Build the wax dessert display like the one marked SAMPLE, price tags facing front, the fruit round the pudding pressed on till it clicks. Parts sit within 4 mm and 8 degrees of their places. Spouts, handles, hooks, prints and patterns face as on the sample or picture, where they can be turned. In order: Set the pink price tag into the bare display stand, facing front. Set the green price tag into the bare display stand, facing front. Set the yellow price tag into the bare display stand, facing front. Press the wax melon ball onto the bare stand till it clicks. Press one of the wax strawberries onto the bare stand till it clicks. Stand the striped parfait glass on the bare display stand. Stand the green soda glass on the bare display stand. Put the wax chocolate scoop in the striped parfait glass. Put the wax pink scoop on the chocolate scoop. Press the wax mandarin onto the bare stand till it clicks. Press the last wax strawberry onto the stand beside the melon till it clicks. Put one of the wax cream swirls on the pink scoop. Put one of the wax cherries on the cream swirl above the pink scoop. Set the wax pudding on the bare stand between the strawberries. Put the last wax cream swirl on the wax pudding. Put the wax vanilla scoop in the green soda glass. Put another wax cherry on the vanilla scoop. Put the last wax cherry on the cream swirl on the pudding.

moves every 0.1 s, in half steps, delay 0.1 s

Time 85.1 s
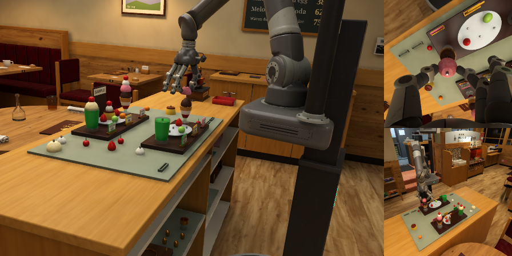C516 R497556610500600501427500432038t500467676i530599675m500529678r470595676e562434558

R505512496
R501516498
R500518500
R500516500
R500512500
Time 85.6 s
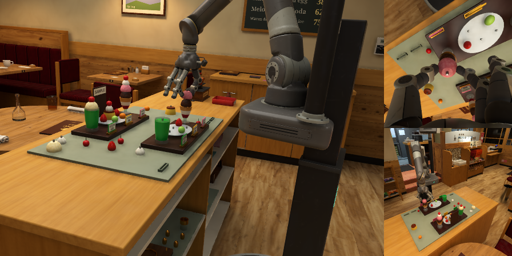C516 R498561609500600500427500432038t500467676i530599675m500529678r470595676e562435559

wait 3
Rt500508498m500488497
Rt500503499m500496499
R500498500t500499500m500501500
Rt500498500m500502500
R500490500t500497500m500503500
R498478503t500496500m500504500
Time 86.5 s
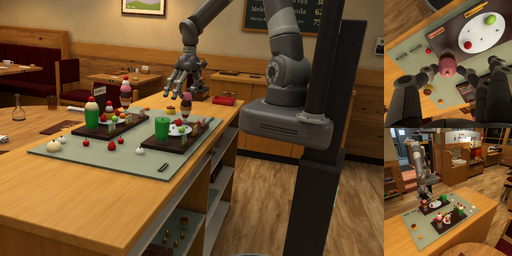C516 R498562609500600501427500432042t500466676i530599675m500531678r470595676e562435559

R488466516502500501500t500493500i500512492m500508500r500514492
R473464535503500502500t500504500i500526482m500497500r500530481
R455476557505500503500t500504500i500522484m500493499r500526483
R441490576507500505500t500503500i500514489m500496500r500516488
R433504588507500507500t500501500m500498500
